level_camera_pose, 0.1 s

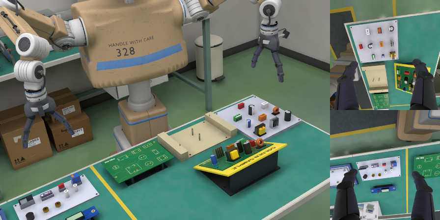R -433 704 1069, 0 100 0, 93 0 38, 126, tips 0 -74 146, 0 74 147. L 315 661 1341, -1 100 0, 48 1 -88, 126, tips 0 75 146, 0 -74 147. Base. Camera 898, -4 51 86, 100 8 0
R392676517500600500593500538126t500500500i500500500 L579665585499600500548501412126t500500500i500500500 B500500500

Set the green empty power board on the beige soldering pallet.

L583665586499600500554501416126
